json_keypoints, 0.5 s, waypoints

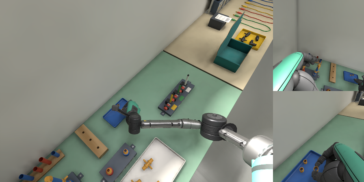R 608 -385 71, 59 -5 -81, -8 -100 0, 2, tips 15 34 124, 16 59 125, 6 44 69, -10 41 61, -21 40 55. L 544 109 498, -6 -73 -68, -97 -12 22, 96, tips 15 12 123, 21 -106 124, 4 -106 125, -13 -107 122, -28 -104 102. Base. Camera 367 -41 832, 23 -52 -82, -93 -36 -4
{"right": {"points": [537.1, -379.4, 167.7, 608.4, -374.1, 70.7, 606.7, -396.3, 70.8], "thumb": [15.3, 34.0, 124.4], "index": [16.2, 59.0, 125.4], "middle": [6.5, 43.7, 68.7], "ring": [-9.6, 40.8, 61.1], "little": [-21.3, 40.4, 54.7]}, "left": {"points": [551.2, 197.0, 579.5, 487.8, 102.0, 510.8, 600.1, 116.2, 485.5], "thumb": [15.0, 12.0, 123.1], "index": [21.1, -105.6, 124.2], "middle": [4.0, -106.2, 125.3], "ring": [-12.6, -106.9, 121.5], "little": [-28.2, -104.4, 102.2]}, "base": [0.0, 0.0, 0.000]}

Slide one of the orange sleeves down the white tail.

{"right": {"points": [463.7, -450.8, 225.6, 535.3, -452.0, 128.7, 532.3, -471.7, 128.8], "thumb": [16.1, 41.3, 122.4], "index": [17.0, 51.9, 123.3], "middle": [6.5, 43.7, 66.4], "ring": [-10.6, 42.1, 58.9], "little": [-21.3, 40.4, 52.7]}, "left": {"points": [550.8, 196.3, 579.8, 487.5, 101.3, 511.0, 599.8, 115.6, 485.7]}, "base": [-0.1, 0.2, 0.000]}
